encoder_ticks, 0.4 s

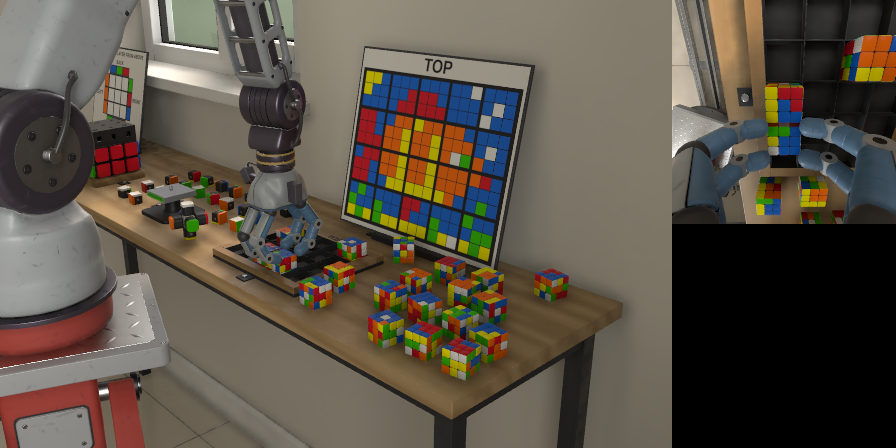R joints 54 36 126 0 17 14, 539 -352 816, 0 -1 -100, 39 -92 1, 29, tips 18 -22 131, 18 23 130, -18 22 130, -18 -23 130. Torso joints 415. Base. Camera -568 -62 1286, 89 -31 -34, -34 -94 -2
2657,2461,3480,2043,2247,2207,29,18,-22,131,18,23,130,-18,22,130,-18,-23,130,415,0,0,2048

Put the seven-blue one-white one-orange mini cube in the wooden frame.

2657,2460,3481,2043,2247,2208,34,18,-26,131,18,25,130,-18,25,130,-18,-25,130,415,0,0,2048
